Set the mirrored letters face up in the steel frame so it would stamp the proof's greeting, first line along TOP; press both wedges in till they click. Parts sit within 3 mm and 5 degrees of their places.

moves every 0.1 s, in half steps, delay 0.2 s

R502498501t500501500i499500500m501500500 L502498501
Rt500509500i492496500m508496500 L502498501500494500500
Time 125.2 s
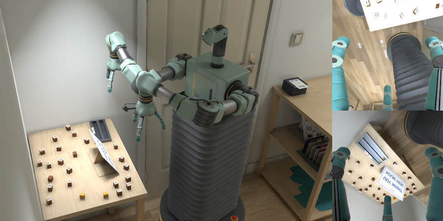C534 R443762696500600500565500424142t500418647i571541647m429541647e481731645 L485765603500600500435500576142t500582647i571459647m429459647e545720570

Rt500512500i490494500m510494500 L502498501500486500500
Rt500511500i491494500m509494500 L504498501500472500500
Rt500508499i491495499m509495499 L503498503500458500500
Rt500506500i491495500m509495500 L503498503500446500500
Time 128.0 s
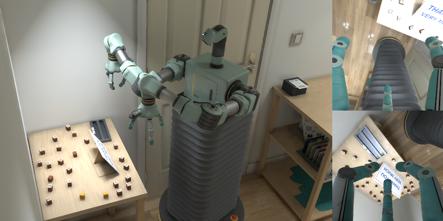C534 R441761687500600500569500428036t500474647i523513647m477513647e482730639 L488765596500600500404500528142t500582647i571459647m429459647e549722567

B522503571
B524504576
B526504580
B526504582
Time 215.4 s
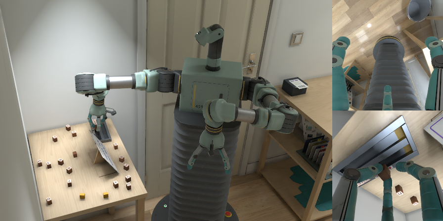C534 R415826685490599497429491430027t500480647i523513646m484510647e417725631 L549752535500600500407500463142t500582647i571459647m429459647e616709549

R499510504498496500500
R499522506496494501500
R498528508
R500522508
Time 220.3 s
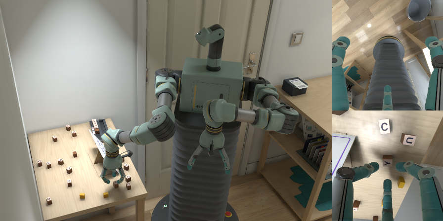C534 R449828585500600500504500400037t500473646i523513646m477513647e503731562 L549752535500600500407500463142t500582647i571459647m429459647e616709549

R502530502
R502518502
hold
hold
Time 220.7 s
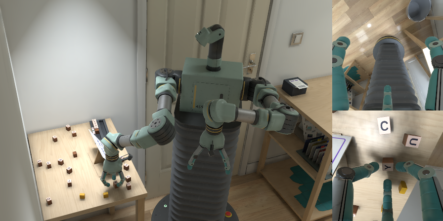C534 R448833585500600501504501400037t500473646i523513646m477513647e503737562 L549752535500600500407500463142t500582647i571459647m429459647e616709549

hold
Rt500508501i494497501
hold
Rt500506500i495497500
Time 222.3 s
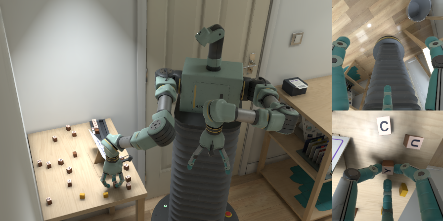C534 R448834585500600500504501400027t500481647i516511646m477513647e503738562 L549752535500600500407500463142t500582647i571459647m429459647e616709549

R501404506500484500500
R493392521500470500500
R486390544502460500500
R474394582503452503500
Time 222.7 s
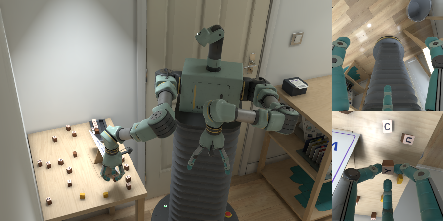C534 R448821586500600500510500400027t500481647i516511646m477513647e503727562 L549752535500600500407500463142t500582647i571459647m429459647e616709549

R465402613507450504500e431406526
R459432634507448506500
R458466638507448506500
R458492640507448506500
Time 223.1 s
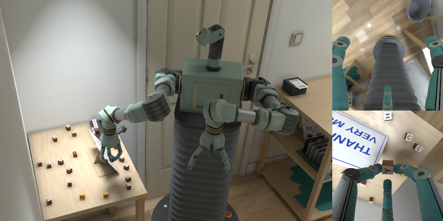C534 R443803600497600502537503407027t500481647i516511646m477513647e496710565 L549752535500600501407500463142t500582647i571459647m429459647e616709549

R458498638507450508500
R458498638505448507500e363502558
R458498638504448509500e359502574
R458498638504448509500e360504591
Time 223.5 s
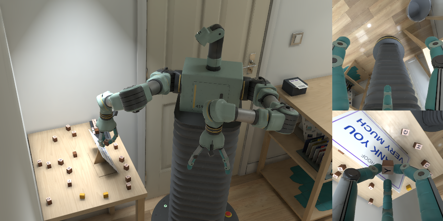C534 R435801625493600504564508423027t500481647i516511646m477513647e474705572 L549752535500600500407500463142t500582647i571459647m429459647e616709549

R459504641504448509500e366514602
R460536639502448509500
R460574639502448509500
R458598638500448510500
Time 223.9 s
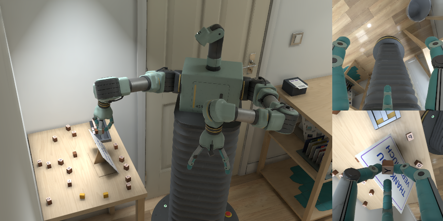C534 R427802649487599502584512447027t500481647i516511646m477513647e448705588 L549752535500600500407500463142t500582647i571459647m429459647e616709549

R459602634500450510500
R468584612500458508500
R478558583501470506500e455544603
R490528545501484504500
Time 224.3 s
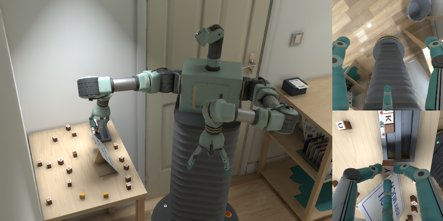C534 R419819673482598497595516475027t500481647i516511646m477513647e424720614 L548752535500600500407500463142t500582647i571459647m429459647e616709549

R498508520
hold
R502498500
hold
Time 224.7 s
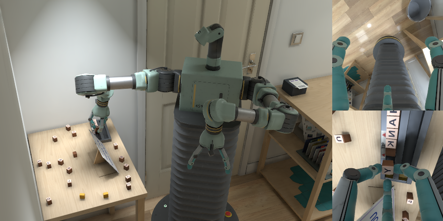C534 R417825681481598496597519485027t500481647i516511646m477513647e418726628 L549752535500600500407500463142t500582647i571459647m429459647e616709549

R502500502
R501512504
R503526505498504498500
R501530506
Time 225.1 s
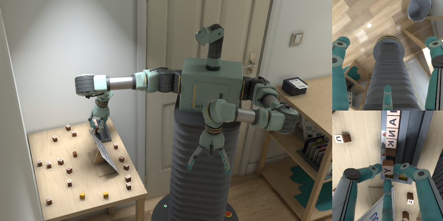C534 R417825681481598496597519485027t500481647i516511646m477513647e418726628 L549752535500600500407500463142t500582647i571459647m429459647e616709549

R501524506
R501512504
R505502503500500498500
R504500501501500496500
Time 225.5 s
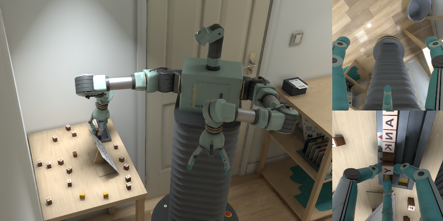C534 R417830681482598496597517483027t500481647i516511646m477513647e417728631 L549752535500600500407500463142t500582647i571459647m429459647e616709549

R502500502504500493500
R496504501505500487500
R496506501506500481500
R494508501507500479500
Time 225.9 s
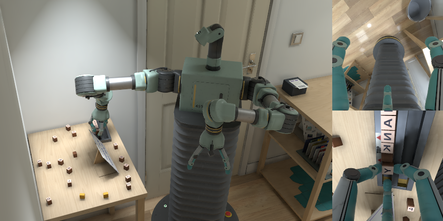C534 R417831682485599497597515483027t500481647i516511646m477513647e417728631 L549752535500600500407500463142t500582647i571459647m429459647e616709549

R495506503506500483500
R497504503
hold
hold
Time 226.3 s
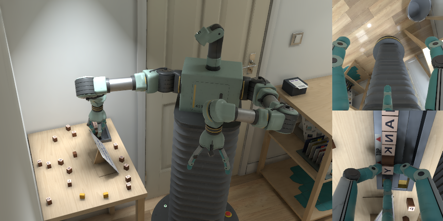C534 R416833682496600500599504484027t500481647i516511646m477513647e418729628 L549752535500600500407500463142t500582647i571459647m429459647e616709549

hold
hold
Rt500501500i500499500
Rt500499500i499500500
Rt500499500i501501500m499501500
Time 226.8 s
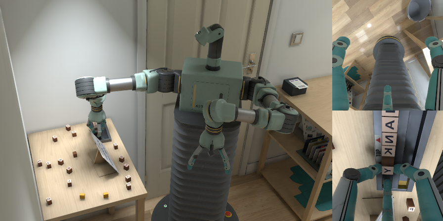C534 R416833682497600501599503484027t500481647i516511646m477513647e418729628 L549752535500600500407500463142t500582647i571459647m429459647e616709549

R502494500t500498500i503501500m497502500
R502478500t500497500i504502500m496502500
R498460500t500496500m497501500
R483454486t500496500i504502500m501500500
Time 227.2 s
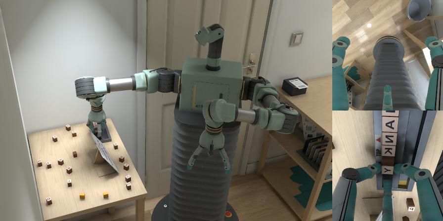C534 R416833682497600501599503484031t500478647i517512647m475514647e418729628 L549752535500600500407500463142t500582647i571459647m429459647e616709549

R462462465498502502500m503499500
R430478434495506503500i503500500
R405490408495508503500m502499500
R395496389493508505500
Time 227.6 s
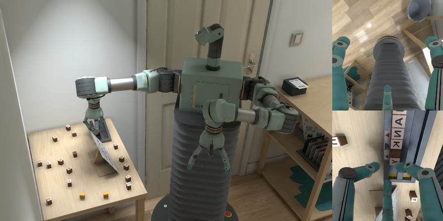C534 R412826678496600500598504483037t500474647i521514647m476514647e420726623 L549752535500600500407500463142t500582647i571459647m429459647e616709549

R401496382493508505500
R412496379493510505500
R421496374495510505500
R431498373495510505500
